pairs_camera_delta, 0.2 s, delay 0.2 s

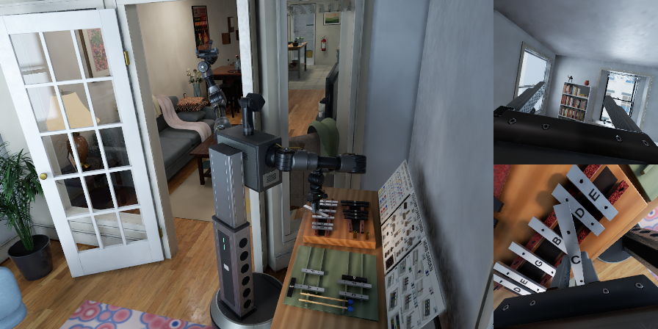R 412 272 2094, 6 91 40, -77 30 -57, 21. L -253 -706 2164, -4 9 -100, -100 8 5, 110. Base. Camera 1241, -6 -91 -40

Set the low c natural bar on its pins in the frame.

R: position x=+43 y=-43 z=+88 rotation rx=-0.7 ry=-14.7 rz=-6.1 grip=-9 | L: position x=+1 y=+0 z=+1 rotation rx=+0.0 ry=+0.0 rz=+0.1 | base forward=+0 left=+0 turn_left=+0.0
